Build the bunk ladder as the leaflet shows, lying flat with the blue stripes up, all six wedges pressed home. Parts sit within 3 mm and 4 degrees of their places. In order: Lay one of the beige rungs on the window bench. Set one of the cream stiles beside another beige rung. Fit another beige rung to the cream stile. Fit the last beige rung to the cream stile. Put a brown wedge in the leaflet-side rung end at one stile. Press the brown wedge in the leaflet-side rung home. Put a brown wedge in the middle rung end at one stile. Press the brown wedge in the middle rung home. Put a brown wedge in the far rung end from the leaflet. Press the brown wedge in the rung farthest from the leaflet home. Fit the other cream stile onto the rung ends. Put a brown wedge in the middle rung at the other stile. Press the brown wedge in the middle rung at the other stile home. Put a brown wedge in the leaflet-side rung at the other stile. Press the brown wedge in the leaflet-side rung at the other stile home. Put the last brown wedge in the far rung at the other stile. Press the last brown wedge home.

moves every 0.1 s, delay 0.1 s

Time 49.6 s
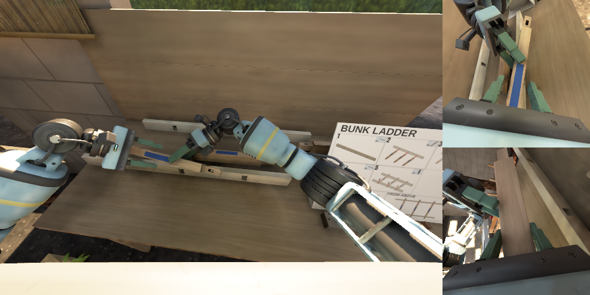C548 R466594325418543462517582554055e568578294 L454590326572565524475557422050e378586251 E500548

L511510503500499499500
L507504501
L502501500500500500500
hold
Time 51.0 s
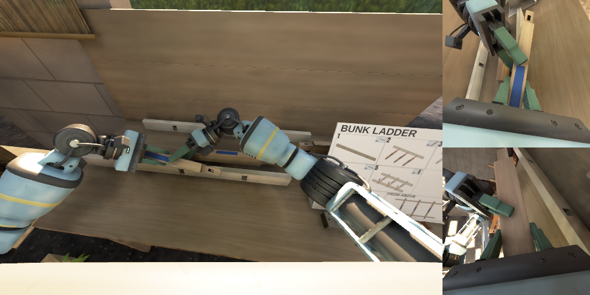C548 R466594325418543462517582554055e568578294 L457594327573564524476557421025e381589253 E500548

hold
hold
hold
hold
R504497503
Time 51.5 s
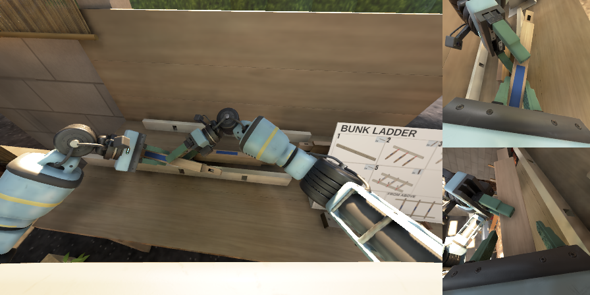C548 R466594325418543462517582554081e568578294 L457594327573564524476557421025e381589253 E500548

R509491511
R514487518503499499468 L495499498499498500500
R518489521507499498500 L485499496497493501500
R516495517511498497500 L476499495495488501500
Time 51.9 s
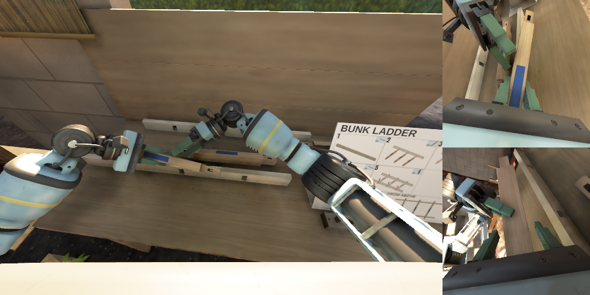C548 R470590330419544462517580557067e568575295 L456594327572565525478556420025e380589252 E500548

R511503510515497497500 L472499495494485500500e485492480
R505509504517497496500 L471498496493483500500e486492480
R503513501517497496500 L474498498493483500500
R503512500517497497500 L477498501493483500500
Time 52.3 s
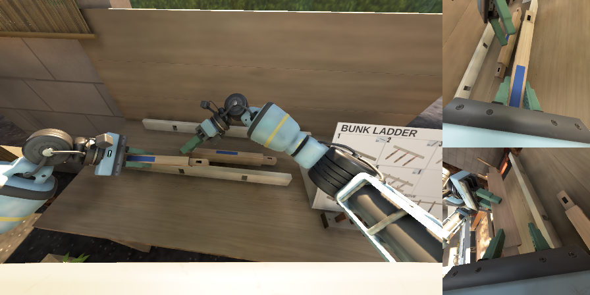C548 R474591334423556471519564574049e572571297 L444594325564568535498548412025e374585244 E500548

R503514499517496496500 L480498502493482499500
R504517497517496496500 L479495508494479497500
R504519496518495496500 L480493510495477495500
R504521495518495495500 L482492511495476495500
